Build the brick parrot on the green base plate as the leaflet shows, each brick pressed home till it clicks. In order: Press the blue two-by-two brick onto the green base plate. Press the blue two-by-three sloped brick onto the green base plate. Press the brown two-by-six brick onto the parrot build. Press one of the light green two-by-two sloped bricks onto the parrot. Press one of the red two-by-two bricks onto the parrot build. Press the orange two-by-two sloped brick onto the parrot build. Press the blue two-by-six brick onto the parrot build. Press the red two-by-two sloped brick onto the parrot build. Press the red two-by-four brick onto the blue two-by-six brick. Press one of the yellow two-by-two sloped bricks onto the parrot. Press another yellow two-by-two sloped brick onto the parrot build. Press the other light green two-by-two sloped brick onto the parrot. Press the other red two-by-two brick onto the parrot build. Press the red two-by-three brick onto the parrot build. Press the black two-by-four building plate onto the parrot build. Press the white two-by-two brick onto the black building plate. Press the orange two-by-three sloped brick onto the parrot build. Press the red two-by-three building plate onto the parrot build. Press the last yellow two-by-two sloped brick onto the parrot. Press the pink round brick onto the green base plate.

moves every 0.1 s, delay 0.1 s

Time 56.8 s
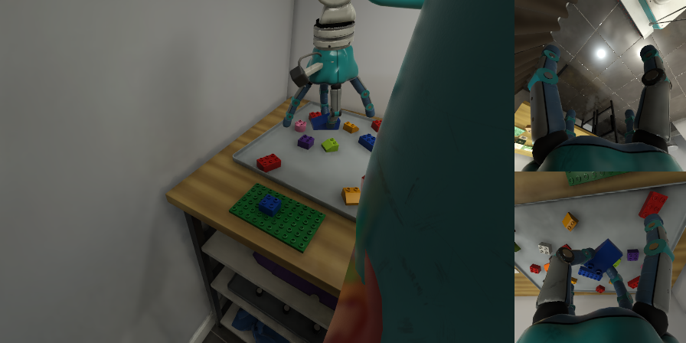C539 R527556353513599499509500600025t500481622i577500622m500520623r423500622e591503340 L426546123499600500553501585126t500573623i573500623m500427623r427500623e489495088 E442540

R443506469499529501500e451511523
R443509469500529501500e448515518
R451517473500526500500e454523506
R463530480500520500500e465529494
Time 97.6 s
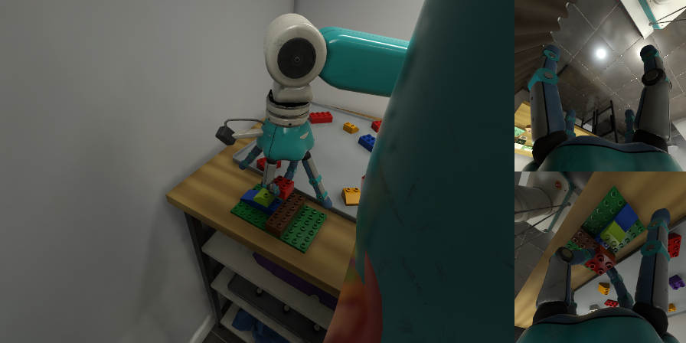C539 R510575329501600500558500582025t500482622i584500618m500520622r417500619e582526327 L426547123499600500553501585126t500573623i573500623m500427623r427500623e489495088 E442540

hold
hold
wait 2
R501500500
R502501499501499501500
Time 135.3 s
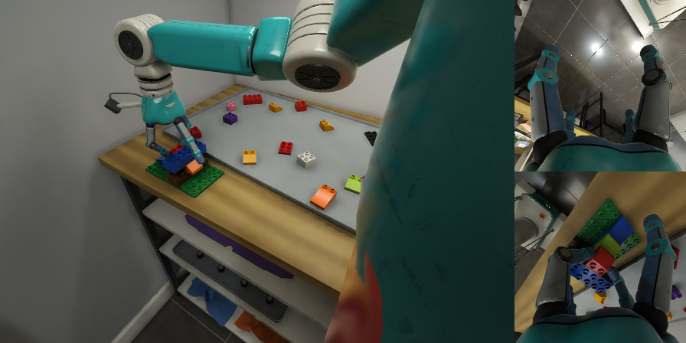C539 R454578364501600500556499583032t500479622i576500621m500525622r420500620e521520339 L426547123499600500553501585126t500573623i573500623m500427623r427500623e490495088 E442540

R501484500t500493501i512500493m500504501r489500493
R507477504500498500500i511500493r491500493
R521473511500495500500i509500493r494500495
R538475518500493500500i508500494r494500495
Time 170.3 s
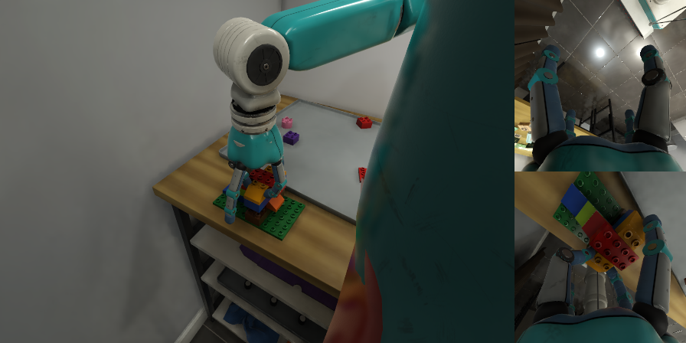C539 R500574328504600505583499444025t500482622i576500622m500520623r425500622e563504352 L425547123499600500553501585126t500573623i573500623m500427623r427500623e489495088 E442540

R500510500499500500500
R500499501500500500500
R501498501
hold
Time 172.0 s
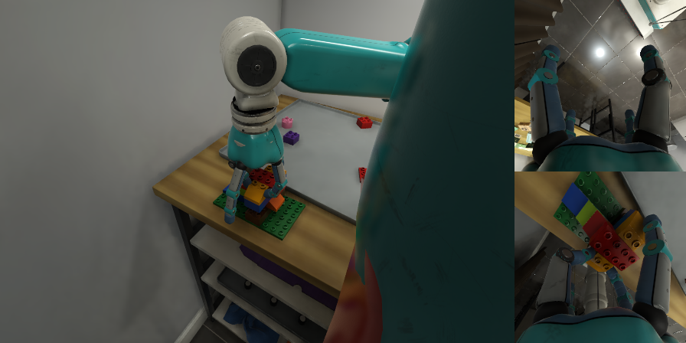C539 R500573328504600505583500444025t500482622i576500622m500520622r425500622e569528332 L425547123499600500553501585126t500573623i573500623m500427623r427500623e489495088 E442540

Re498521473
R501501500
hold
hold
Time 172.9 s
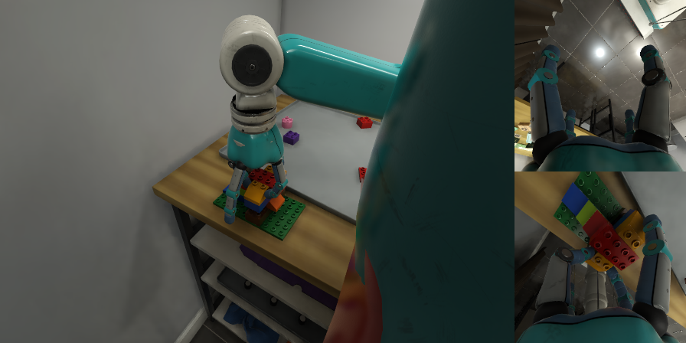C539 R500573327504600505583499444030t500479623i576500622m500522623r425500622e569532327 L426547123499600500553501585126t500573623i573500623m500427623r427500623e489495088 E442540

R500494500t500494500i504500498m500505500r496500498e500492511
R500490500t500493500i511500494m500507500r488500494e499490513
R500485501t500494501i512500493r487500493e499486516
R500481501i511500493m500503500r485500491e498484518
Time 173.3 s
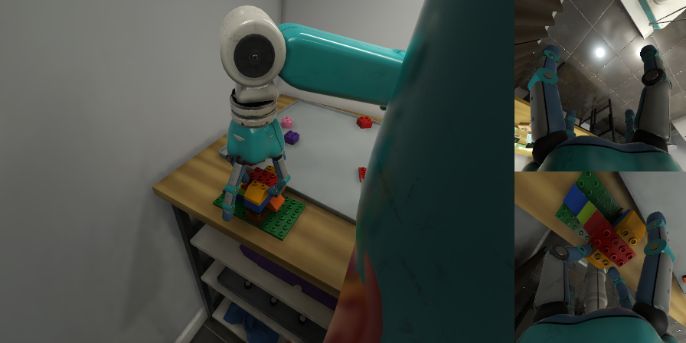C539 R500569328504600505583500444043t500472623i584500618m500528623r416500617e569527333 L426547123499600500553501585126t500573623i573500623m500427623r427500623e489495088 E442540

R501480500i510500493e497483518
R501482500t500499500i509500493r493500494e497485515
R500487500r496500497e498489511
R500493500
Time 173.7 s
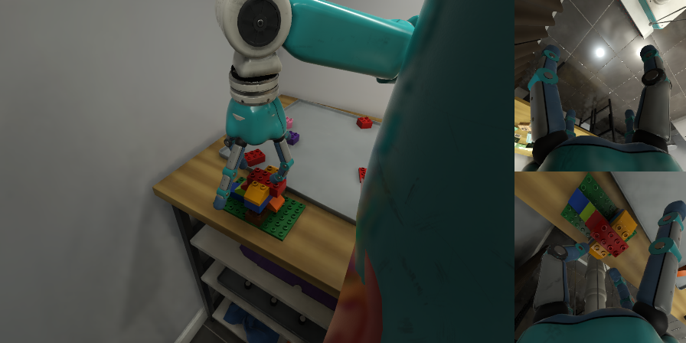C539 R500563328504600505583500444045t500471623i594500610m500529623r406500610e568521339 L426547123499600500553501585126t500573623i573500623m500427623r427500623e489495088 E442540

Ri502500498
hold
hold
Ri502500498 B497500500
B486500500
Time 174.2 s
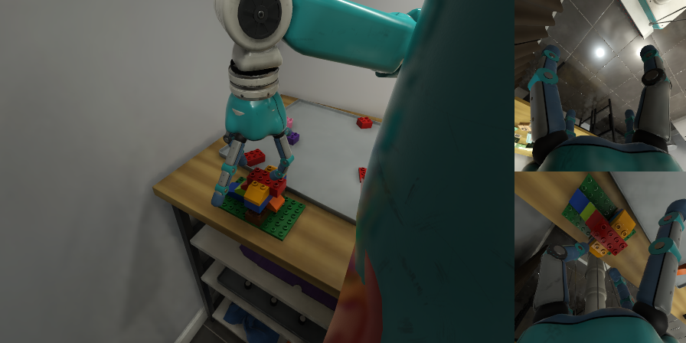C539 R500562328504600505583499444045t500470623i594500610m500529623r404500609e568521340 L426547123499600500553501585126t500573623i573500623m500427623r427500623e490495088 E442540

B472500500
B460500500
B450500500
B443500500
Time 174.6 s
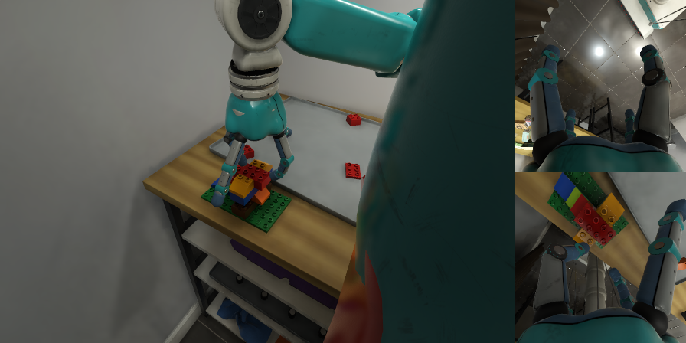C539 R500562328504600505583499444045t500470623i594500610m500529623r404500609e570521338 L425547123499600500553501585126t500573623i573500623m500427623r427500623e492495086 E442540

B440500500
B442500500
B448500500
B458500500
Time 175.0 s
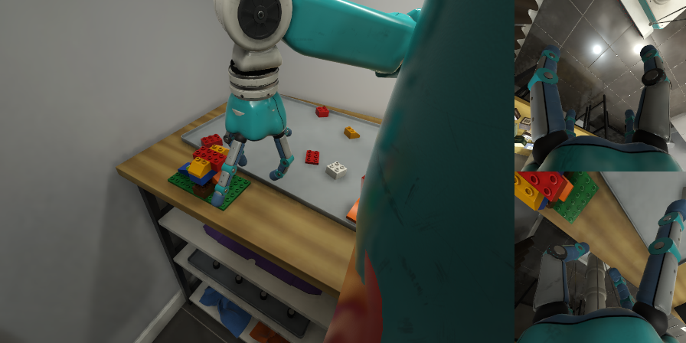C539 R500562328504600505583500444045t500470623i594500610m500529623r404500609e569521339 L425547123499600500553501585126t500573623i573500623m500427623r427500623e491495087 E442540

B470500500
B485500500
hold
hold
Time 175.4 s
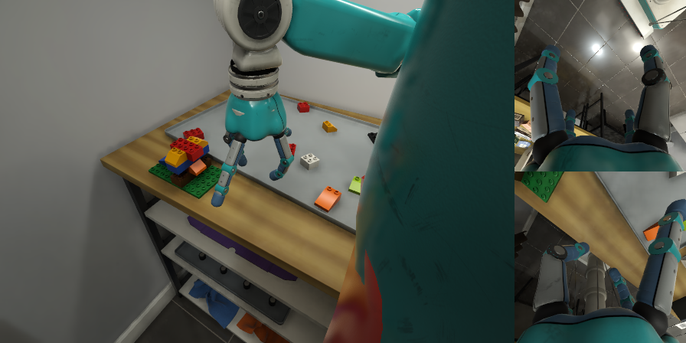C539 R500562328504600505583500444045t500470623i594500610m500529623r404500609e567521340 L425547123499600500553501585126t500573623i573500623m500427623r427500623e489495088 E442540

hold
hold
hold
hold
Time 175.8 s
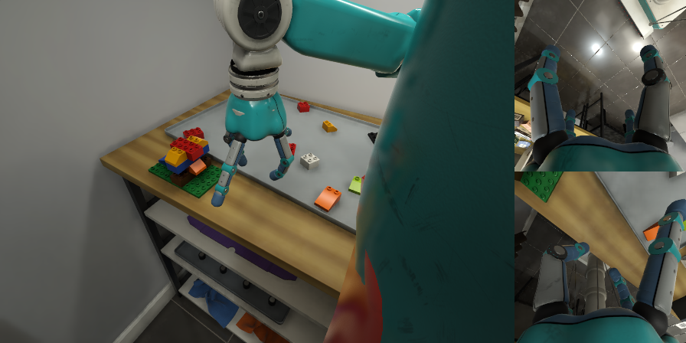C539 R500562328504600505583500444045t500470623i594500610m500529623r404500609e567521340 L425547123499600500553501585126t500573623i573500623m500427623r427500623e489495088 E442540

R510501504500495500500e513487506 B500500500
R523503508500489500500e528472511
R541506513499483501500e546460508
R553510518498481501500e558452500
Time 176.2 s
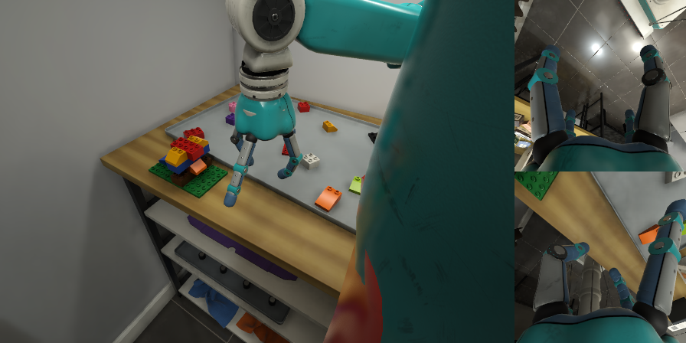C539 R507563330503600505589500453045t500470623i594500610m500529623r404500609e579511343 L425547123499600500553501585126t500573623i573500623m500427623r427500623e489495088 E442540

R560513521498491501500e560450490
R562515522498505501500
R560517521499517501500
R556517520499522501500e537473475
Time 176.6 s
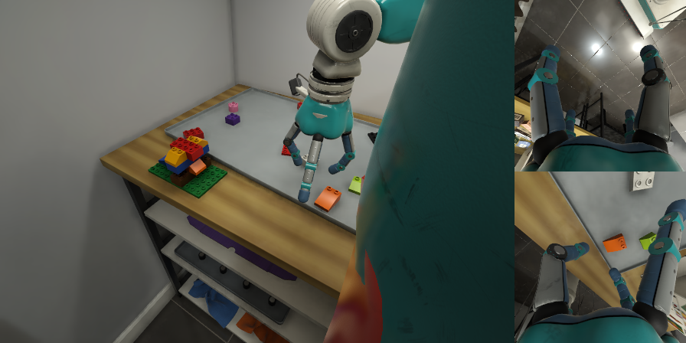C539 R532570339502600502591499459045t500470623i594500610m500529623r404500609e601491337 L425547123499600500553501585126t500573623i573500623m500427623r427500623e489495088 E442540

R547514519499515501500
R537510516499504501500
R526506512500498500500
R517503507500496500500
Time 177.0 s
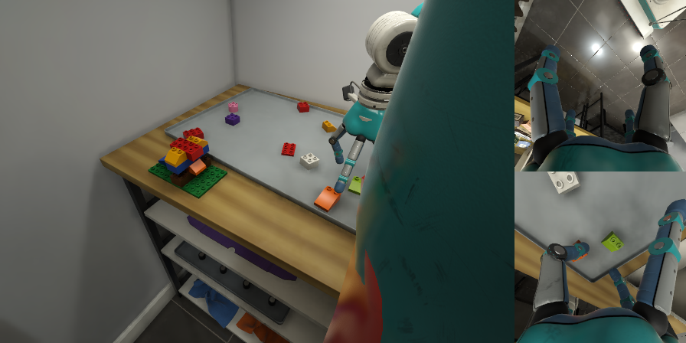C539 R551575346500600500583500444045t500470623i594500610m500529623r404500609e610483331 L425547123499600500553501585126t500573623i573500623m500427623r427500623e489495088 E442540

R508501504
hold
R500499500
hold
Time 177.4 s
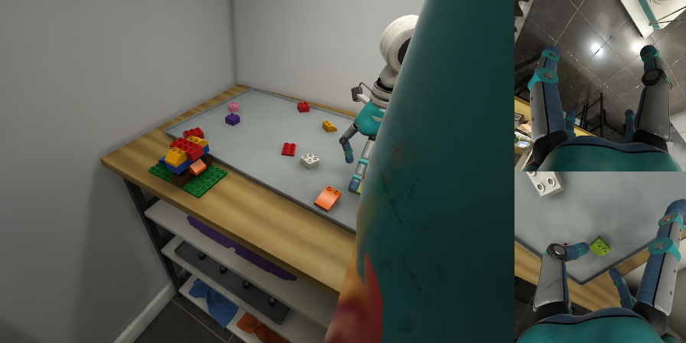C539 R554576348500600500585500447045t500470623i594500610m500529623r404500609e610481330 L425547123499600500553501585126t500573623i573500623m500427623r427500623e489495088 E442540

R500500499
R500507498499501500500
R499514497
R499520498500501500500
R499522499e499523494
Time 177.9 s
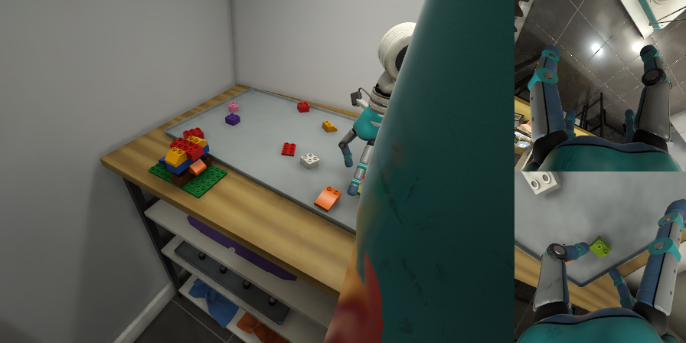C539 R553580347500600499584500446045t500470623i594500610m500529623r404500609e610486330 L425547123499600500553501585126t500573623i573500623m500427623r427500623e489495088 E442540

R500518499
R500512499
R500506500
hold
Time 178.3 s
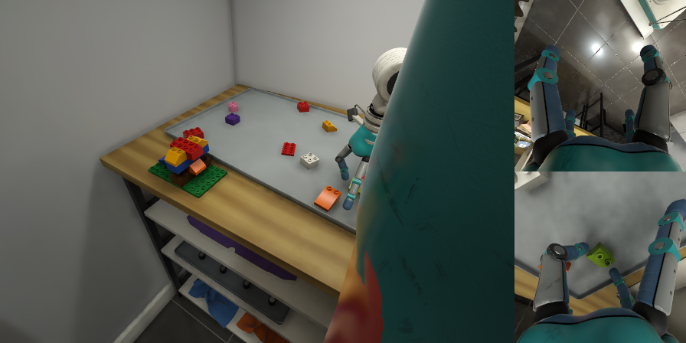C539 R553587347500600500584500446045t500470623i594500610m500529623r404500609e609492328 L426547123499600500553501585126t500573623i573500623m500427623r427500623e489495088 E442540

hold
R500499500
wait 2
Rt500505500i502500498m500496500
hold
Rt500505500m500496500
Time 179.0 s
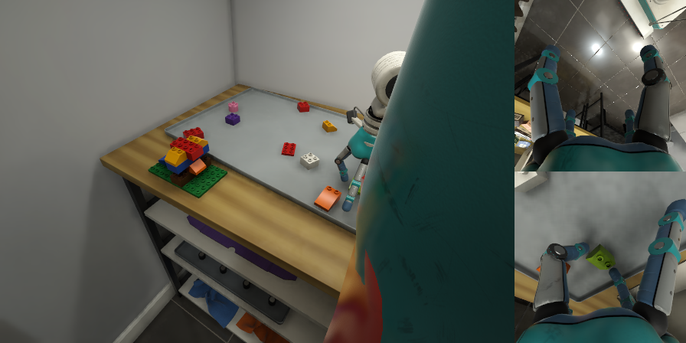C539 R554588347500600500584500446041t500473623i594500610m500528623r404500609e609492328 L426547123499600500553501585126t500573623i573500623m500427623r427500623e489495088 E442540

Rt500505500m500496500
Rt500505500m500496500
Rt500505500m500496500
Rt500505500m500496500
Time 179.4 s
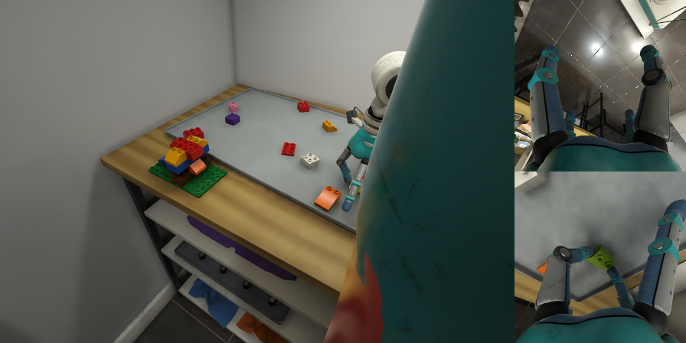C539 R553588347500600500584500446031t500479623i594500611m500523623r404500609e609492328 L425547123499600500553501585126t500573623i573500623m500427623r427500623e489495088 E442540

Rt500501500m500499500
Rt500509495i501500499m500486494r501500501
Rt500518489i498500501m500473485r504500503
Rt500524485i496500503m500466477r505500504
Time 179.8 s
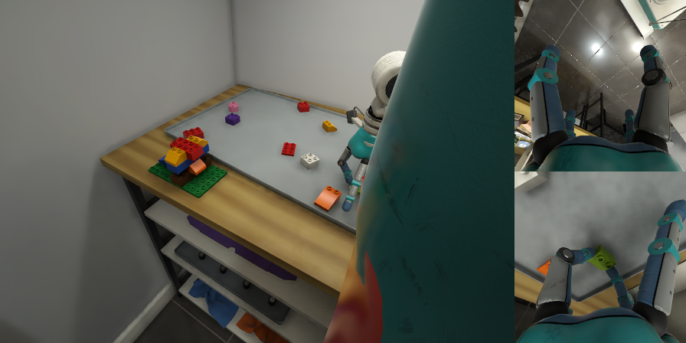C539 R554588347500600500584500446026t500482622i593500612m500521623r405500610e609492328 L425547123499600500553501585126t500573623i573500623m500427623r427500623e489495088 E442540

Ri495500504m500467478r505500504
R500494500i496500503r505500504
R500484499r505500504
R494471501500503500500i498500501r506500504
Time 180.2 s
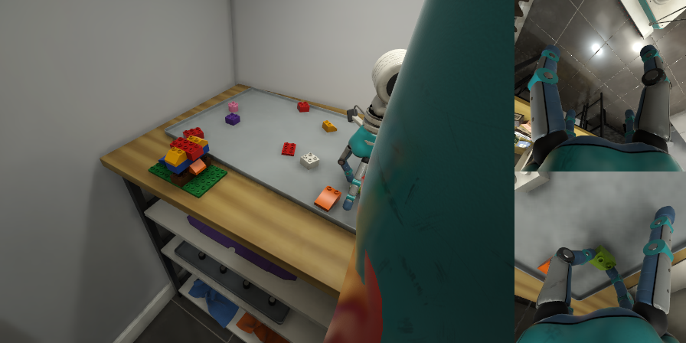C539 R553585346500600500584500446025t500482622i586500617m500521622r411500615e610490329 L425547123499600500553501585126t500573623i573500623m500427623r427500623e489495088 E442540

R483460503500509500500r506500504e498483508
R467459505499516500500
R450467508499524500500i497500502r505500503
R439475511500529500500i496500503
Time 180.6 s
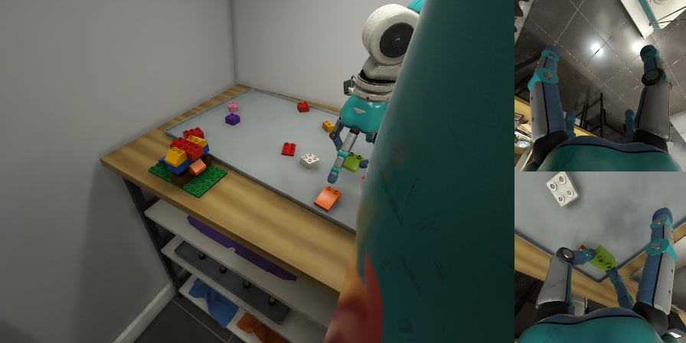C539 R540570349500600500569500428025t500482622i584500618m500521622r417500619e605488335 L425547123499600500553501585126t500573623i573500623m500427623r427500623e489495088 E442540

R436478511500531500500e457538523
R436478510499531500500t500522487i499500500r502500501e451539521
R436478509499531500500i502500498e445536520
R436480510500531500500e439531518
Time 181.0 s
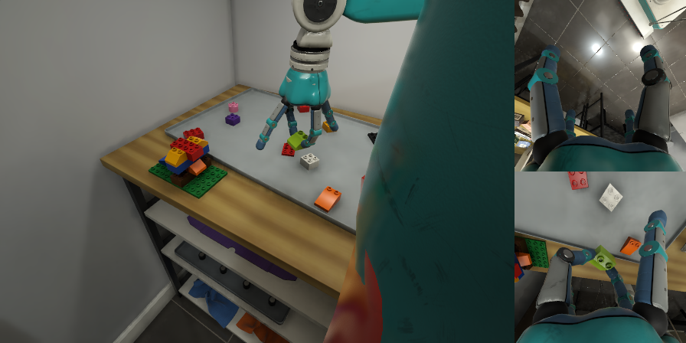C539 R513561353500600499530499405025t500482622i580500620m500521622r420500620e584504344 L425547123499600500553501585126t500573623i573500623m500427623r427500623e489495088 E442540

R435484511500532500500e435527514
R433490511500532500500m500467478r502500501e431523509
R433497510500532500500e430514507
R435501510500532500500e435505505
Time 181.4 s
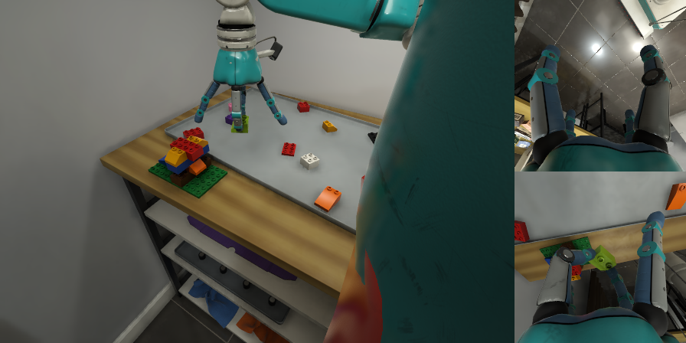C539 R485557358500600499483499401025t500482622i580500620m500521622r421500621e555513349 L426547123499600500553501585126t500573623i573500623m500427623r427500623e490495088 E442540

R440503510501530500500
R449505508501525501500
R461509506500519501500
R475513504500512501500
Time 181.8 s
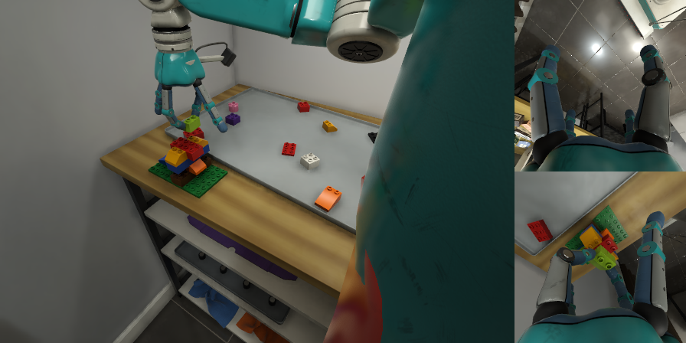C539 R463560361500600499448499414025t500482622i580500620m500521622r422500621e533514347 L426547123499600500553501585126t500573623i573500623m500427623r427500623e490495088 E442540

R490513502501505501500
R498510500
R501505500500500500500
hold
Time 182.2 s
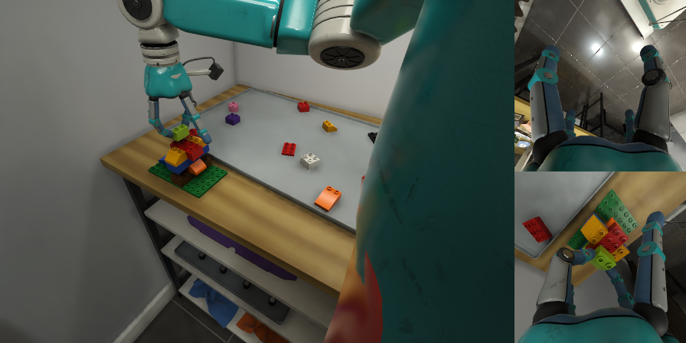C539 R460565362500600500444500417025t500482622i580500620m500521622r422500621e530515346 L426547123499600500553501585126t500573623i573500623m500427623r427500623e489495088 E442540

hold
R500499500
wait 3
R501500499501500500500
R501502499502500499500
